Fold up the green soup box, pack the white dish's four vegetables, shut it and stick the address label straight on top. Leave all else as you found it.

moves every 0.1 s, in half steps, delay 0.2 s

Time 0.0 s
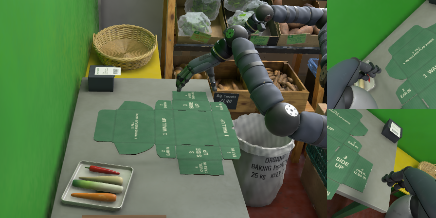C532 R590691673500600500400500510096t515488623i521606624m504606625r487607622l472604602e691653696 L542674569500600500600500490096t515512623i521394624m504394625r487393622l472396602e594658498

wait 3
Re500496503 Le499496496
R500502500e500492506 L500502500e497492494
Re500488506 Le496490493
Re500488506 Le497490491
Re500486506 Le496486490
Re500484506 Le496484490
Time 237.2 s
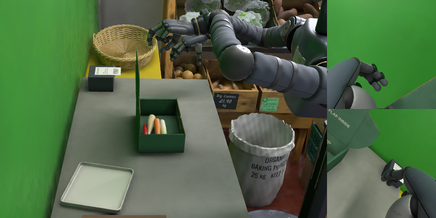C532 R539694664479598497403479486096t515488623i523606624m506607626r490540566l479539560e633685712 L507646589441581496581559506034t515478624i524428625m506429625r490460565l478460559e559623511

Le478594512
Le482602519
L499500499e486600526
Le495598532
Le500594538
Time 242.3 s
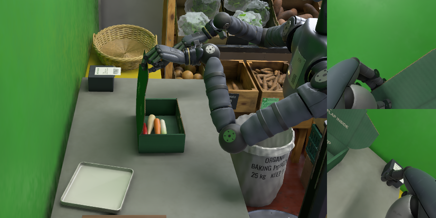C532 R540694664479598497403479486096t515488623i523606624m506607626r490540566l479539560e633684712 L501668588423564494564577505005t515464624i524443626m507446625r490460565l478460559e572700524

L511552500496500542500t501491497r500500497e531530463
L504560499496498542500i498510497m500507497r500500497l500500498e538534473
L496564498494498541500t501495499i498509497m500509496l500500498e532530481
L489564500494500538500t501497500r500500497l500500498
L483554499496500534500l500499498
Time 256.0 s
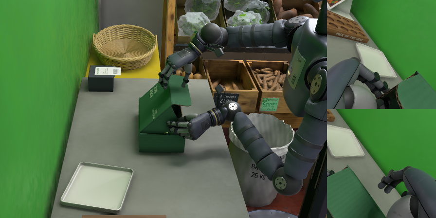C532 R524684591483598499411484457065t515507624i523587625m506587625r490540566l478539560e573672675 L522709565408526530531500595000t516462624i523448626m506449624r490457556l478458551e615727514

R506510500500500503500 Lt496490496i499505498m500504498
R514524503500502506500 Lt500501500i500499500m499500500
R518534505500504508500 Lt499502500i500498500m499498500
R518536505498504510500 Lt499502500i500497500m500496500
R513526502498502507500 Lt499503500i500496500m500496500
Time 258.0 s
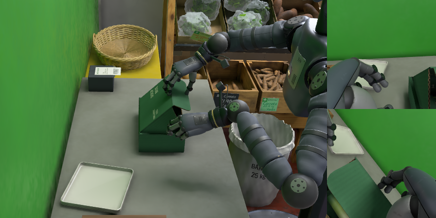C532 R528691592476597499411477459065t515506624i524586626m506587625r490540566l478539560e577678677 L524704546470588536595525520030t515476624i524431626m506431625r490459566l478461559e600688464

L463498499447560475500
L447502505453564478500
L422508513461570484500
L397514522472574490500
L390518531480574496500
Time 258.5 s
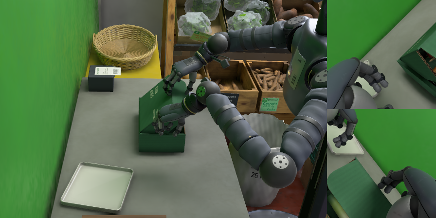C532 R528691592476597499411477459065t515507624i524586626m506587625r490540566l478539560e577678677 L512704545500600499590499457030t515476624i524431626m506431625r490460566l478461559e581676472

L392522540487572501500
Ri500499499 L413526559494570505500
L437532583500568508500
Rt500502500 L462536598504562513500
L480538605509556516500
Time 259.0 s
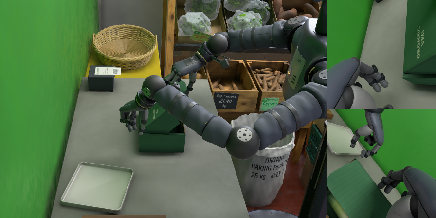C532 R527691592476597499411477459065t515506624i524586625m506587625r490540566l478539560e577678677 L488709556496599489550492414030t515476624i524431626m506431625r490460566l478461559e563672498

L493540599509542513500
Ri500498501 L504544589507526507500
R501506501500500506500 L514540566503512503500
R503514500501500513500 L524526541501504501500
R503524500499500517500 L523512519
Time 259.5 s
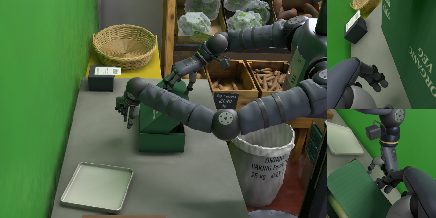C532 R527692592474597498412476459064t515507624i524586625m506587625r490540566l478539560e577678678 L485720583485599499513501401030t515476624i524431626m506431625r490460566l478461559e559677518

R499530499501500518500
R496534498501500518500
R492534500498500518500
R489534500498500518500
R489530500499500517500t500503500i499499500
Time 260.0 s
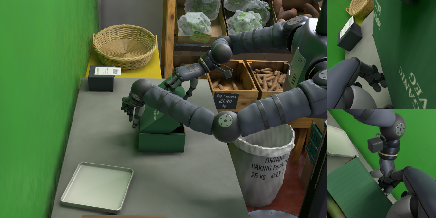C532 R526698592459591498417462460066t515506624i524586625m506587625r490540566l478539560e582685680 L488722586485599500512501401030t515476624i524431626m506431625r490460566l478461559e560679517

R489526500501500513500
R486522499500500511500t500503500e510508505
R489516500
R494510500500500503500i501500500
hold
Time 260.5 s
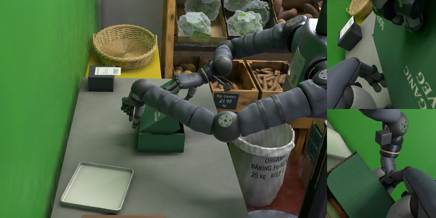C532 R524704592449586498421453460064t515507624i523586625m506587625r490540566l478539560e585688681 L488722586485599500513502401030t515476624i524431626m506431625r490460566l478461559e560679517

hold
R497502500 L500502500i500501499
hold
hold
L499502499
Li501499500
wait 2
R489514500501500483500 Li500499501
R482526498501500469500t500501500
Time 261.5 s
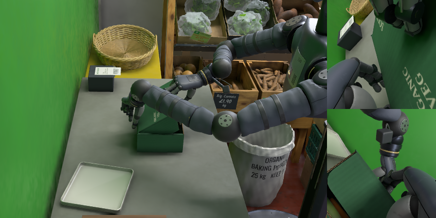C532 R524704592449586498422453460064t515507624i524586625m506587625r490540566l478539560e585689681 L488722586485599500513502401029t515476624i524431625m506431625r490460566l478461559e560679517

R485528498501500475500r500500501
R494528500
R500524500500500492500t499506501 Li500501500
R501522501502500487500t499507501i500497501
R501520501502500476500t499506501
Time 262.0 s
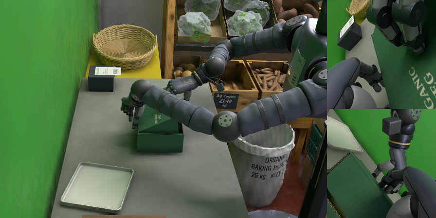C532 R523710591465594498414467460069t516503624i524589625m506587625r490540566l478539560e583687679 L488722586485599500513502401030t515476624i523431626m506431625r490460566l478461559e560679517

R507518502503500465500t499508500i500496500m500497500r500500499l501501499 L499502499
R513512502503500459500t499510500i500495500m500496500r500500497l501501498
R523512501503500456500l501500497
R530512500503500456500t500507500i500493500m500495500r500500497l500500497 Li501501499
R530516500503500462500t500495500i500499500m500502500r500500502l500500502e488488490
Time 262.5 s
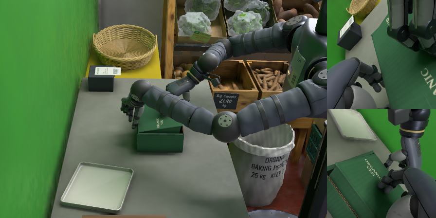C532 R527713592493600499409493460059t515512625i524587625m506585625r490540564l479539558e580684677 L488722585485599500513501401029t515476624i524431626m506431625r490460566l478461559e560679517

R523516501502500476500i500501500r500500502l500500502
R513516502502500487500m500504501 Li500499500
Rr500500502l500500501
Rr500500501 Li499499501
hold
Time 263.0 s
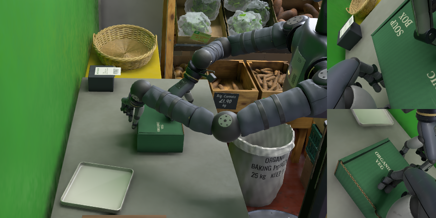C532 R532715592512599500409511460064t515508625i524586625m506588624r490540565l479539559e578683675 L488722585485599499513501401029t515476624i524432625m506431625r490460566l478461559e560679517

hold
R503480503500500497500t500507500i500492500m501492501 L495476494t500496501i500506500m500505500
R498452513500500500500t500511500i500488500m501488501 L492452488
R477444546497504511500i500488500m500488500 L499436479504502502500t500496500i500506499m500505500e494476473
R462460582495510521500t500510500i500495500m500489500 L514436471508502500500t500495500i500506500m500505500e500482453
R452478604493512528500t500503500i500495500m500494500 L537448460517502501500t500495500i500505500m500505500
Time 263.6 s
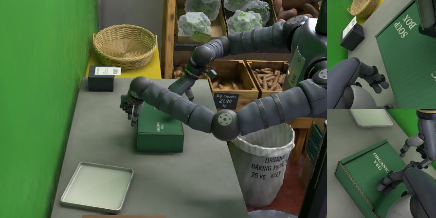C532 R530708596509600500408508461045t515516625i524575625m506577626r490540566l479539560e578680678 L487714583484599501512503401021t515472625i523437626m506436625r490460566l478461559e559675515

R449488610495512530500t500503500i500496500m500495500 L558464454523504501500i500505500m500505500
R448492608495512530500i500499500m500498500 L561478454523504501500t500495500i500506500m500505500
R448490608496512531500t500506499i500498500m500496499r500500499l500500499e567490566 L548484464518502499500t500495500i500506500m501505500
R448492611496512531500t500503500i500499500m500500499r500500501l501500500e566488559 L528494480510502499500t500495500i500506500m501505500
R448494611493512531500r500500501e563492551 L510498496t500495500i500505500m500505500
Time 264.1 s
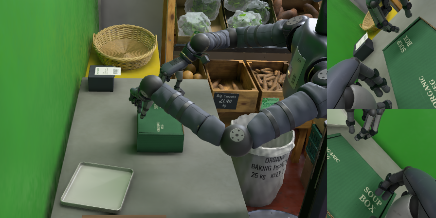C532 R517704622484599495406484471035t515521625i524571625m506570626r490540566l479539560e595678698 L499704574483597517509519402008t515466625i524444626m506443625r490460566l478461559e568681494

R448498608493512528500m500501500r500500501 L500500503501500499500t500495500m500504500
R448504603495510527500 Lt500496500m500501500
R445510594496510528500 Lt500494498i499503498m500503498r500500499
R447516587495510527500 Lt501491497i499504498m499505498r500499498l501500498
R447524579495510524500 Li499504498r500500497
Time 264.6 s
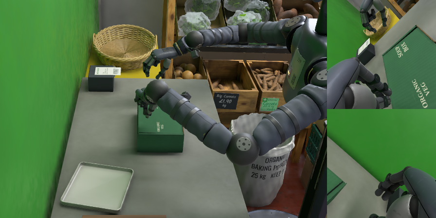C532 R502703651458591494411458482031t515524625i524570625m506570625r490540566l479539560e609677708 L501704572484597520509522403000t515460625i524449626m507448626r490460566l478461559e569682493

R446530574496510520500 Lt500496499i500502500m500502500r500500497l501500497
R447538566498508518500 Lm500502499r500500497
R450538560498506518500 Lt500497499i499502499l500500498
R450540558497506517500 Lt500497499i499502499m500501499r500499498l500499499
R450538558497508517500 Lr500499500
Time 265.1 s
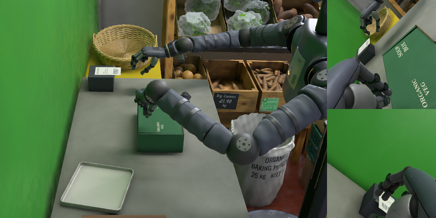C532 R487711672440580495420440490031t515524625i524570625m506570625r490540566l479539560e610685704 L501704572484597520509522403000t515459625i524450626m506450625r490460562l479461556e569682493

R456538552497508517500 Lt500496498m500502499
R463532542497506514500
R479518525 Lr500500499
R493504507
hold
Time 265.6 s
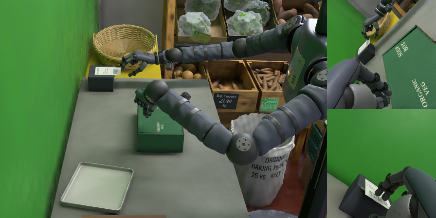C532 R474720686430571495429430496031t515524625i524570625m506570625r490540566l479539560e604693696 L501704572484597520509522403000t515459624i524450625m506450625r490459562l479460555e569682493

hold
hold
R500500500
R491500503501500501500t500506500i500495500m500496501
R476500503
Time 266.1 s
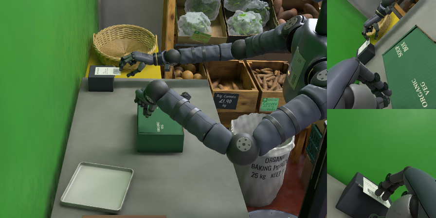C532 R474720686430571496429429496031t515524625i524570625m506569625r490540566l479539560e604693696 L501704572484597520509522403000t515459624i524450625m506450625r490459561l479460555e569682493

R466500502t500506500i500495500m500495500
R467498500t500506500i500495500m500494500
R479498501t500505500i500495500m500494500
R492496500t500505500i500495500m500495500
Rt500506500i500494500m500494500
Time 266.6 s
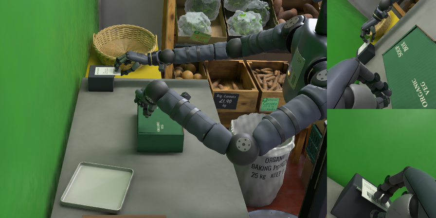C532 R467720687429571496430429496013t515533625i524561626m506561626r490540566l479539560e596690692 L501704572484597520509522403000t515459624i524450625m506450625r490459561l479460555e569682493

R500496500t500506500i500494500m500500499
Rt500504499i500494499
R500498500t500504499i500498499m500497499
Rt500508497i499496498m500494499r500500498l500500499
Rt501513495i498493497m499492497r500500497l500500497
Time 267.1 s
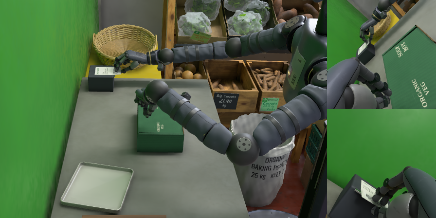C532 R467719686429570496430429496006t515537625i524557626m506559625r490540566l479539560e596689692 L501704572484597520509522403000t515459624i524450625m506450625r490459561l479460555e569682493

Rt501514495i498492497m499492497
Rt501511496r500500497l501500497
Rt502509497i498492497m500491496r500500497
R504494502r500500497l501500498
R511472500500502497500r500500497l500500498
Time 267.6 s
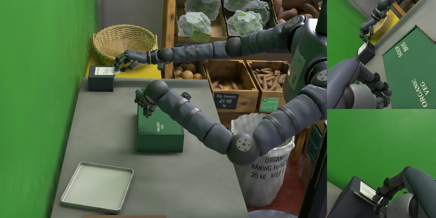C532 R467718686429570496430429496000t515542623i523556625m506557625r490540562l480539556e596689692 L501704572484597520509522403000t515459624i524450625m506450625r490459561l479460555e569682493

R517442501500500489500t501508497r500500497l500500498
R521414499501500477500m499495498l500500498e500392562
R523406498501500469500r500501498l500501498e495368556
R528410483501500463500t501508497e496376539
R536422459501500466500r499501498l500501499e501410524
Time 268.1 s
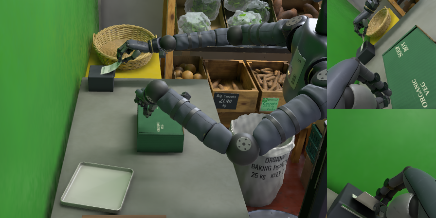C532 R472700686442582497419442496000t515543623i523554625m506554624r491540558l479540552e597671703 L501704572484597520509522403000t515459624i524450625m506450625r490459561l479460555e569681493

R544448427501500480500e507460513
R550474407
R551492399500500506500m500495497r500502499l500501499
R548500393500500511500
R547506391500500511500
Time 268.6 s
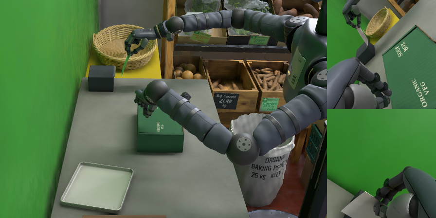C532 R485691664450587498414450496000t515543623i523554625m506554624r490542556l478541551e599662707 L501704572484597520509522403000t515459624i524450625m506450625r490459561l479460555e569681493

R547506391500500511500e491536484
R548506393500500511500e484532480
R548506393500500511500
R549506394500500511500
R549506394500500511500
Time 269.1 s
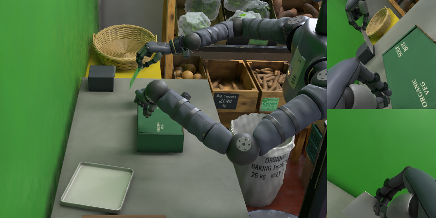C532 R496692638442581498419442497000t515543623i523554625m506554624r490543556l478542551e596672702 L501704572484597520509522403000t515459624i524450625m506450625r490459561l479460555e569681493

R548506393500500511500e465542448
R548506393500500511500e463540439
R546506394500500511500e463544431
R546506400498500510500t500507497e467542427
R539506415500500508500e473536432
